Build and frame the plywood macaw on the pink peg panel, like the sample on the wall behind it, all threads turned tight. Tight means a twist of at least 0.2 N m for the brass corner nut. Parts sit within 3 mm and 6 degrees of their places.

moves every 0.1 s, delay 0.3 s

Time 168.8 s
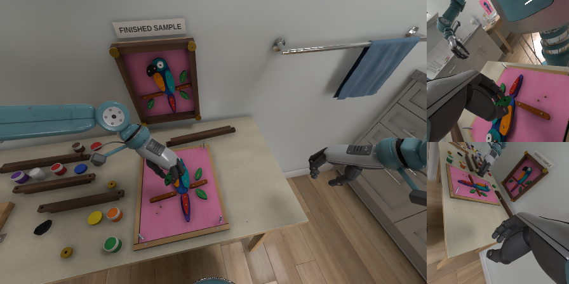C549 R575602310499600500424499565027t515526625i524567626m506568625e636540239 L468614317500600500403500524018t515471625i524438626m506438625e391541287 E500549

hold
hold
hold
hold
hold
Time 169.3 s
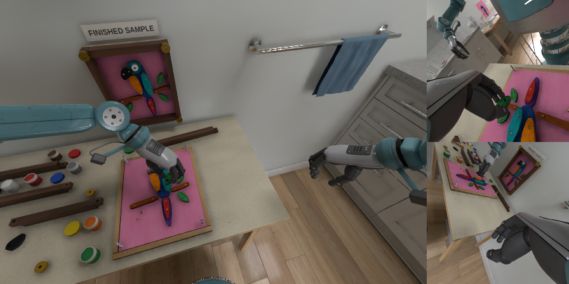C549 R575602310500600500424500565027t515526625i524567626m506568625e637540240 L469614318500600500403500524018t515471625i524438626m506438625e392541287 E500549

L499500499
L493500493500501500500
L484499485500503500500
L475499476500505500500
L470500470500506500500
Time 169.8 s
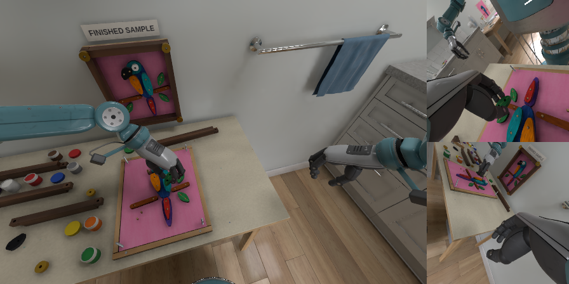C549 R575602310500600500424500565027t515526625i524567626m506568625e637540240 L468614317500600500403500524018t515471625i524438626m506438625e392541287 E500549

L468504468500506501500
L469508469500505501500e478498471
L474518474500505501500
L481526480500504500500
L489527488t501495498
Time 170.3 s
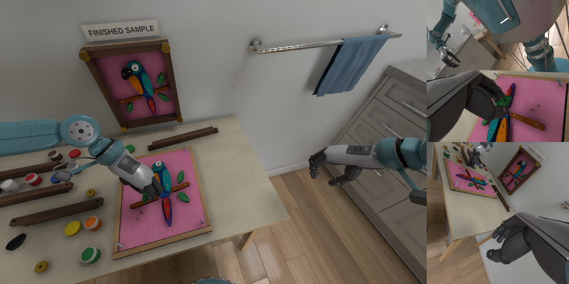C549 R575602310500600500424499565027t515526625i524567626m506568625e637540240 L454614303500600501405499532018t515471625i524438626m506438625e381542275 E500549

L495521496
L499514500
L500507501
L501503500
hold
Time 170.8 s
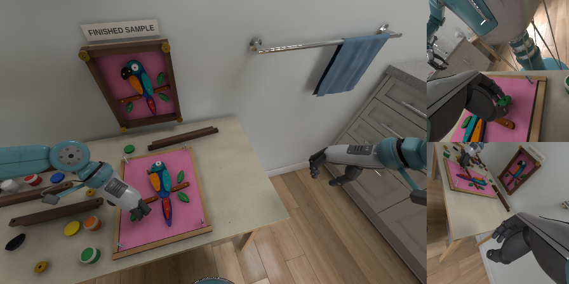C549 R575602310500600500424500565027t515526625i524567626m506568625e637540239 L447625296500600501407499536018t515471624i524438626m506438625e376545268 E500549

L500500500
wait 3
L500500500500501499500
L499501500499502498500
L499503500
L500506500
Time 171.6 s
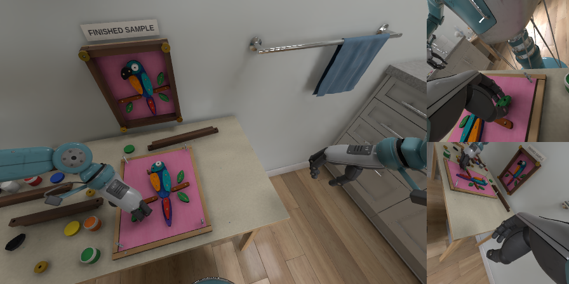C549 R575602310500600500424500565027t515526625i524567626m506568625e637540239 L447627296500600501407499537018t515471624i524438626m506438625e377546269 E500549

L501509499
L500510499
L500507500
hold
hold
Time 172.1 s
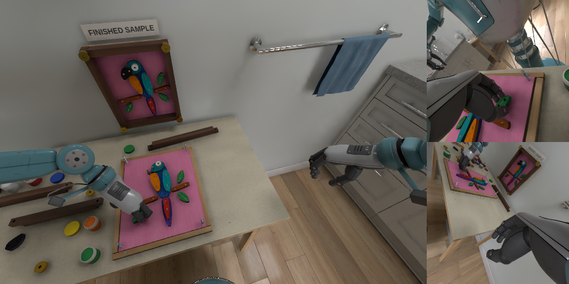C549 R575602310500600500424500565027t515526625i524567626m506568625e637540240 L447630296501600500408501538018t515471624i524438626m506438625e377547269 E500549

Lt501496500
Lt500499500i500501500m500501500
Lt500501500i500499500m500499500
Lt500502500i500499500m500498500
Lt500502500i500498500m500498500
Lt500503500i500497500m500497500
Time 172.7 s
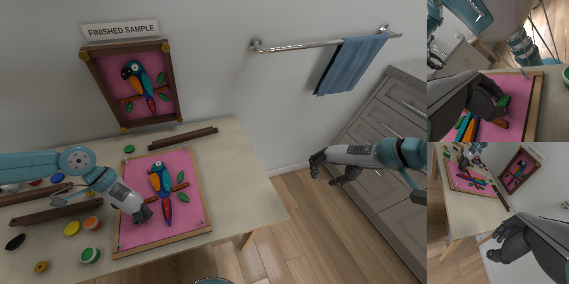C549 R575602310500600500424500565027t515526625i524567626m506568625e637540240 L447631296501600500407501538018t516471624i524438626m506438625e378548269 E500549

Lt500503500i500497500
Lt500503500i500497500
L499500500t500503500
L499495500i500498500
L500488500t500502500
L501478501t500499500i500498500m500498500
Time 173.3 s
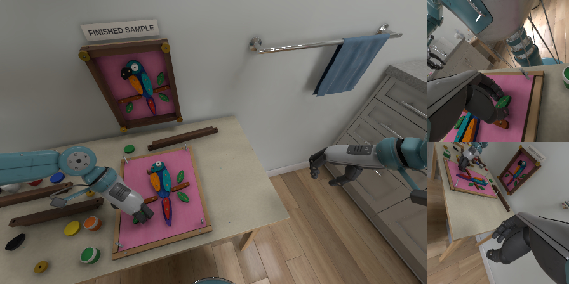C549 R575602310500600500424500565027t515526625i524567626m506568625e637540240 L447631296501600500408501538025t515474624i524434625m507434625e378548269 E500549

L501471501i500499500e496486495
L500466500
L500466499
L500478499
L500492500
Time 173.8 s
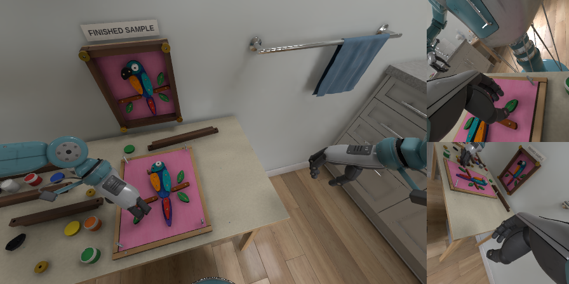C549 R575602310500600500424500565027t515526625i524567626m506568625e637540240 L447621296501600500407501538028t515475624i524432625m507432625e376545268 E500549

hold
hold
L488500498500501500500t500505501i500495500m500495500
L474500495500503500500
L460500491500504500500
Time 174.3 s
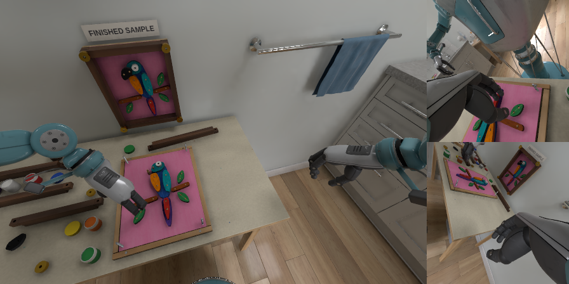C549 R575602310500600500424500565027t515526625i524567626m506568625e637540240 L447613296501600500407501538027t515475624i524432625m507432625e375541265 E500549

L452500490500505501500
L449500489500505501500
L449500489500505501500
L449500489499505501500
L449500489499505501500
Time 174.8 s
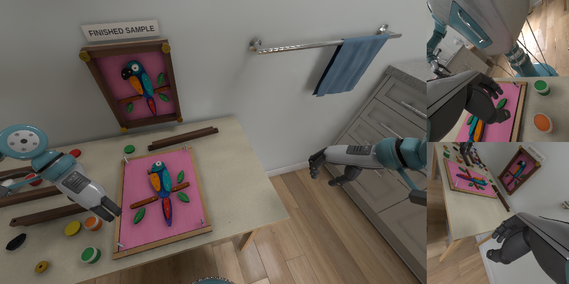C549 R575602310500600500424500565027t515526625i524567626m506568625e637540240 L429613292501600501410501544037t515479625i524427625m507427625e370541255 E500549

L449500489500505501500
L448500490500506501500
L448500490500506501500
L449501489499505501500
L449501489499505501500
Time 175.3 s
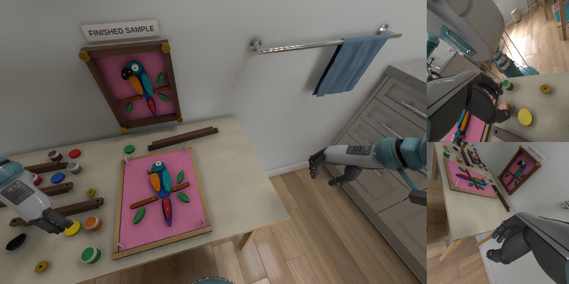C549 R575602310500600500424500565027t515526625i524567626m506568625e637540240 L402613286501600501414500552037t515479625i524427625m507427625e366541240 E500549

L449503490500505501500
L451509490500505501500
L456516491500505501500
L470521494
L484522497500502501500
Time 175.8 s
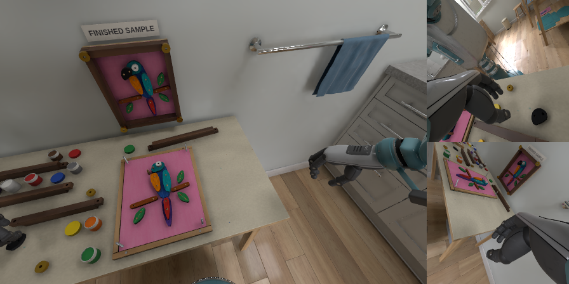C549 R575602310500600500424500565027t515526625i524567626m506568625e637540240 L375614281500600500420500559037t515479625i524427625m507427625e366541234 E500549

L494514499
L498505500
hold
hold
L500509501
